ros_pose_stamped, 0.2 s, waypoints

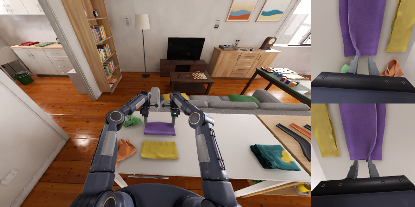R 598 -110 914, -39 0 -92, 92 0 -39, 26. L 594 114 914, -39 0 -92, -92 0 39, 26. Base. Camera 59 5 1595, 75 4 -66, 5 -100 0
right_pose: {position: {x: 0.5982, y: -0.1104, z: 0.9137}, orientation: {x: -0.692, y: -0.694, z: 0.141, w: 0.141}}
right_gripper: {position: 0.0262}
left_pose: {position: {x: 0.5936, y: 0.1137, z: 0.9141}, orientation: {x: 0.694, y: -0.692, z: -0.139, w: 0.141}}
left_gripper: {position: 0.0258}
base: {forward: 0.0000, left: 0.0000, turn_left: 0.000}

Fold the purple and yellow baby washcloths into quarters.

right_pose: {position: {x: 0.5992, y: -0.1104, z: 0.9210}, orientation: {x: -0.692, y: -0.694, z: 0.141, w: 0.141}}
left_pose: {position: {x: 0.5940, y: 0.1134, z: 0.9209}, orientation: {x: 0.694, y: -0.692, z: -0.139, w: 0.141}}
